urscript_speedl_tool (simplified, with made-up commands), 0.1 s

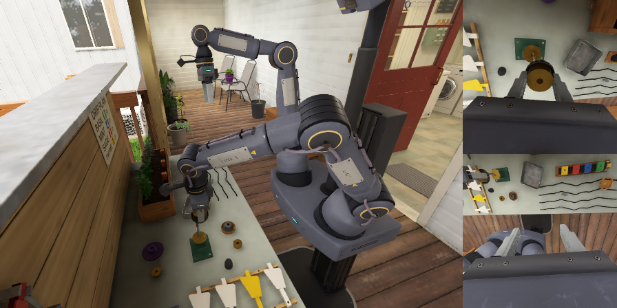R -96 237 845, 6 98 -18, -30 19 93, 72. L -118 509 510, -6 98 18, -29 -19 94, 45. Base. Camera 690, -1 50 87, 100 3 0

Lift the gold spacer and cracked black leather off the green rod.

right: speedl(in_tool([0.017, -0.103, 0.136, 0.66, -0.03, 0.01]), a=5)
right: rq_move(99)
left: speedl(in_tool([-0.045, 0.002, -0.029, -0.66, 0.00, 0.00]), a=5)
left: rq_move(175)
set_base([0.000, 0.000, 0.00])
